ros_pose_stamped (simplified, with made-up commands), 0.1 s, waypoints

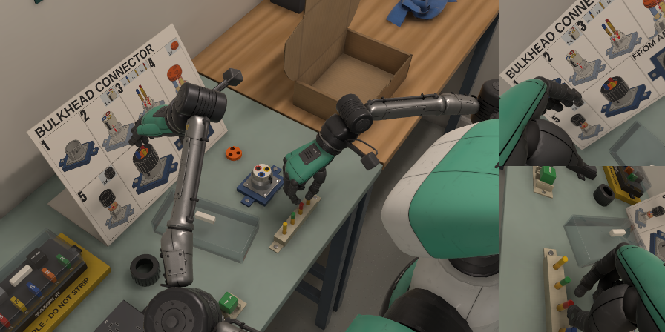R 405 -125 77, -1 0 -100, 48 88 0, 3, tips 15 33 123, 16 60 125, 6 43 73, -10 40 65, -21 40 59. L 602 48 245, 0 0 -100, -100 0 0, 96, tips 15 12 123, 21 -106 124, 4 -106 125, -13 -107 122, -28 -104 102. Camera 25 539 1079, 40 -51 -77, -78 -62 0
right_pose: {position: {x: 0.4050, y: -0.1254, z: 0.0767}, orientation: {x: -0.248, y: -0.969, z: 0.000, w: 0.007}}
right_gripper: {position: 0.0034}
right_thumb: {thumb_x: 0.0152, thumb_y: 0.0331, thumb_z: 0.1232}
right_index: {index_x: 0.0159, index_y: 0.0596, index_z: 0.1245}
right_middle: {middle_x: 0.0060, middle_y: 0.0435, middle_z: 0.0732}
right_ring: {ring_x: -0.0098, ring_y: 0.0401, ring_z: 0.0654}
right_little: {little_x: -0.0212, little_y: 0.0395, little_z: 0.0588}
left_pose: {position: {x: 0.6016, y: 0.0484, z: 0.2449}, orientation: {x: 0.707, y: -0.707, z: -0.001, w: 0.000}}
left_gripper: {position: 0.0960}
left_thumb: {thumb_x: 0.0151, thumb_y: 0.0120, thumb_z: 0.1231}
left_index: {index_x: 0.0211, index_y: -0.1057, index_z: 0.1242}
left_middle: {middle_x: 0.0040, middle_y: -0.1062, middle_z: 0.1253}
left_ring: {ring_x: -0.0125, ring_y: -0.1069, ring_z: 0.1215}
left_little: {little_x: -0.0281, little_y: -0.1044, little_z: 0.1022}

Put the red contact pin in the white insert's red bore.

right_pose: {position: {x: 0.4051, y: -0.1256, z: 0.0767}, orientation: {x: -0.247, y: -0.969, z: 0.000, w: 0.008}}
right_gripper: {position: 0.0099}
right_thumb: {thumb_x: 0.0153, thumb_y: 0.0296, thumb_z: 0.1242}
right_index: {index_x: 0.0154, index_y: 0.0645, index_z: 0.1253}
right_middle: {middle_x: 0.0060, middle_y: 0.0436, middle_z: 0.0743}
right_ring: {ring_x: -0.0098, ring_y: 0.0402, ring_z: 0.0663}
right_little: {little_x: -0.0209, little_y: 0.0394, little_z: 0.0598}
left_pose: {position: {x: 0.6009, y: 0.0485, z: 0.2455}, orientation: {x: 0.707, y: -0.707, z: 0.000, w: 0.000}}
